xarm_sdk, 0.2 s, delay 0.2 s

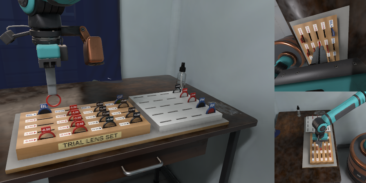R 634 305 137, 0 -1 -100, 100 1 0, 2. Camera 68 317 338, 85 -39 -35, -40 -92 4
arm.set_servo_cartesian([634.4, 304.7, 136.8, 180.0, 0.4, 90.7])
arm.set_gripper_position(16)

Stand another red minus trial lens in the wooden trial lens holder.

arm.set_servo_cartesian([627.3, 331.1, 129.5, 180.1, -0.1, 90.7])
arm.set_gripper_position(1)
